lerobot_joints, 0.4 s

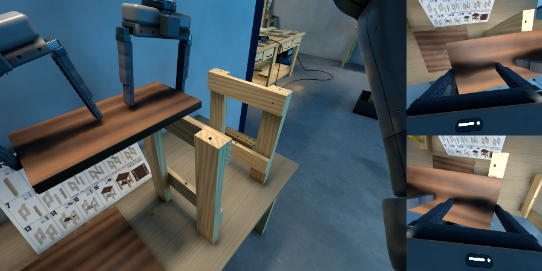R joints 128 23 -105 87 -46 87 31, 570 -54 541, -10 17 -98, 47 -86 -20, 128. L joints 109 37 -66 117 116 -102 -63, 469 126 540, 10 -18 -98, 48 -85 21, 128. Torso joints 725. Base. Head -18 37. Camera 139 -26 744, 75 -24 -61, -31 -95 0
{"right_j1.pos": 127.6, "right_j2.pos": 22.8, "right_j3.pos": -105.5, "right_j4.pos": 86.7, "right_j5.pos": -45.9, "right_j6.pos": 86.9, "right_j7.pos": 30.9, "right_grip.pos": 100, "left_j1.pos": 109.2, "left_j2.pos": 37.4, "left_j3.pos": -66.5, "left_j4.pos": 116.9, "left_j5.pos": 115.7, "left_j6.pos": -101.9, "left_j7.pos": -63.1, "left_grip.pos": 100, "t1.pos": 725.4, "forward.pos": 0.0, "left.pos": 0.0, "turn_left.pos": 0.0, "pan.pos": -17.9, "tilt.pos": 37.4}

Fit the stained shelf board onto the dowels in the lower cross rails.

{"right_j1.pos": 126.1, "right_j2.pos": 25.4, "right_j3.pos": -105.0, "right_j4.pos": 85.0, "right_j5.pos": -45.4, "right_j6.pos": 88.1, "right_j7.pos": 27.4, "right_grip.pos": 100, "left_j1.pos": 108.5, "left_j2.pos": 33.0, "left_j3.pos": -67.2, "left_j4.pos": 113.8, "left_j5.pos": 111.9, "left_j6.pos": -99.1, "left_j7.pos": -62.4, "left_grip.pos": 100, "t1.pos": 725.7, "forward.pos": -0.1, "left.pos": 0.0, "turn_left.pos": 0.0, "pan.pos": -17.8, "tilt.pos": 37.5}
